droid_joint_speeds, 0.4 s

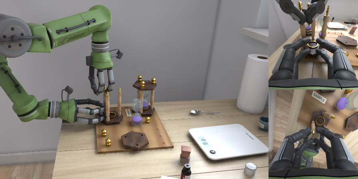R joints -40 -1 73 27 138 122 -119, 442 109 128, 0 0 -100, 47 -88 0, 10, tips 18 -13 146, 18 13 146, -18 7 147, -18 -6 147. L joints -51 -33 22 78 68 66 4, 437 85 49, 98 11 -16, 11 -99 1, 13, tips 18 15 146, 18 -15 146, -18 -14 147, -18 15 147. Torso joints 721. Base. Camera 414 -733 506, 16 90 -41, 99 -16 4

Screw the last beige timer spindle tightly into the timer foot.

[-0.01, 0.02, -0.04, 0.04, -0.02, 0.02, 0.26, 1.00, 0.000, 0.015, -0.008, 0.000, -0.022, -0.009, 0.000, -0.022, -0.012, 0.000, 0.022, -0.012, 0.00, 0.00, 0.00, 0.00, 0.00, 0.00, 0.00, 0.89, 0.000, 0.000, 0.000, 0.000, 0.000, 0.000, 0.000, -0.004, -0.001, 0.000, -0.001, -0.003, 0.000, 0.000, 0.000, 0.000]
